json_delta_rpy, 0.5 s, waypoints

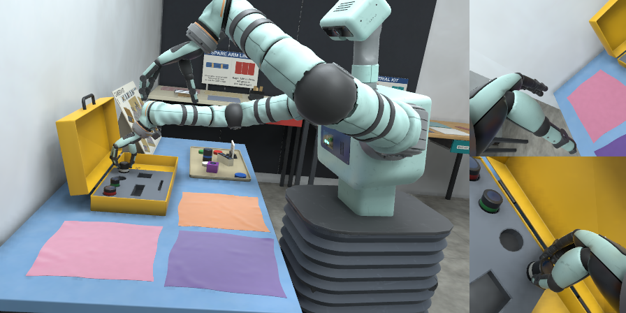R 674 -318 66, 0 -3 -100, 99 11 -1, 22, tips 12 19 104, 18 54 105, 3 54 105. L 548 153 372, 0 0 -100, -100 0 0, 81, tips 13 10 103, 18 -89 104, 3 -90 105. Base. Camera 566 955 488, -19 -94 -28, -98 17 11

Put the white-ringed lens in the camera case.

{"right": {"position": {"x": -0.3, "y": -0.2, "z": -3.3}, "grip": 0.10, "thumb": {"thumb_x": 0.8, "thumb_y": 21.0, "thumb_z": -6.0}, "index": {"index_x": -0.8, "index_y": -11.1, "index_z": -3.8}, "middle": {"middle_x": 0.6, "middle_y": -8.9, "middle_z": -3.7}}, "left": {"position": {"x": -0.6, "y": 0.4, "z": 0.3}, "rotation": {"roll": 0.0, "pitch": -0.1, "yaw": 0.0}}, "base": {"forward": 0.1, "left": 0.1, "turn_left": 0.0}}
